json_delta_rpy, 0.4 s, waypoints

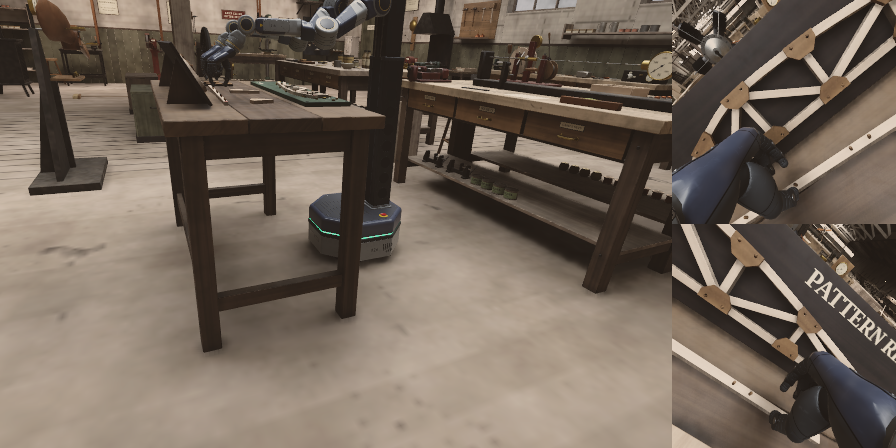R 729 -123 922, 0 0 -100, 100 -5 0, 16, tips 15 25 124, 15 69 126, 6 44 74, -10 40 66, -22 39 60. L 745 198 922, 0 0 -100, -100 5 0, 17, tips 15 -24 124, 15 -69 126, 7 -44 74, -10 -40 66, -21 -39 60. Base. Camera 1002 1885 1067, -39 -83 -40, -91 41 5

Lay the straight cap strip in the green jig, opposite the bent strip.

{"right": {"position": {"x": 2.6, "y": 7.7, "z": -44.8}, "rotation": {"roll": 0.0, "pitch": 0.1, "yaw": 0.5}, "thumb": {"thumb_x": 0.3, "thumb_y": 0.4, "thumb_z": 0.0}, "index": {"index_x": 0.6, "index_y": -0.2, "index_z": 0.0}, "middle": {"middle_x": 0.4, "middle_y": 0.4, "middle_z": -0.3}, "ring": {"ring_x": 0.0, "ring_y": 0.0, "ring_z": 0.2}, "little": {"little_x": 0.3, "little_y": 0.0, "little_z": 0.0}}, "left": {"position": {"x": 0.1, "y": 7.7, "z": -45.1}, "thumb": {"thumb_x": 0.1, "thumb_y": 0.1, "thumb_z": 0.0}, "index": {"index_x": -0.1, "index_y": -0.2, "index_z": 0.0}, "middle": {"middle_x": -0.1, "middle_y": -0.3, "middle_z": -0.5}, "ring": {"ring_x": -0.1, "ring_y": 0.0, "ring_z": -0.1}, "little": {"little_x": 0.3, "little_y": 0.1, "little_z": 0.1}}, "base": {"forward": 0.0, "left": 0.2, "turn_left": 0.0}}
